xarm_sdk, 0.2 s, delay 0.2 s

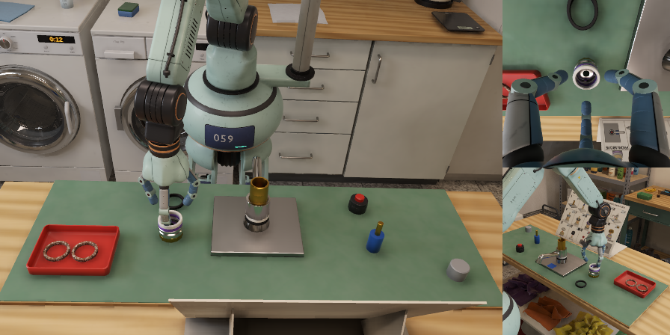R 463 -126 97, -1 0 -100, 51 86 -1, 63, tips 0 -40 146, 34 20 147, -34 20 146. Base. Camera 1175 -7 764, -79 5 -62, 3 100 5
arm.set_servo_cartesian([462.7, -125.8, 97.0, -179.5, -0.5, 149.6])
arm.set_gripper_position(378)
arm.move_thumb(0.0, -39.6, 146.3)
arm.move_index(34.2, 19.9, 146.5)
arm.move_middle(-34.2, 19.8, 146.1)
base.move(0.0, 0.0, 0.0)

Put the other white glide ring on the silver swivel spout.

arm.set_servo_cartesian([463.2, -126.9, 90.5, -179.5, -0.5, 150.1])
arm.move_thumb(0.0, -39.9, 146.3)
arm.move_index(34.7, 19.9, 146.4)
arm.move_middle(-34.4, 20.0, 146.2)
base.move(-0.1, 0.0, 0.0)
